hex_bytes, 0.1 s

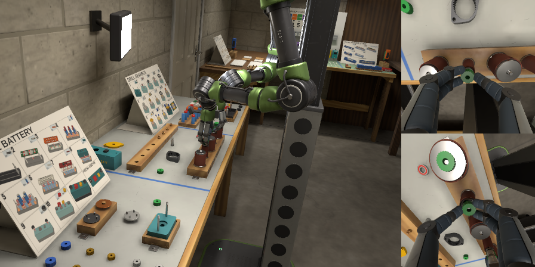R 100 542 1483, 1 100 -1, 86 -1 -51, 15, tips 0 -17 145, 12 16 146, -12 15 146. L 65 542 1328, -1 100 -1, 35 2 94, 15, tips 0 18 144, 12 -14 146, -12 -15 145. Base. Camera 648, 3 36 93, 100 -8 0

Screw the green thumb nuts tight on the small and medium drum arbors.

8068007FC8047FEA7AFFE8008008008008008008008008007F68008028047FFA81FE8800800800800800800800800800800800800
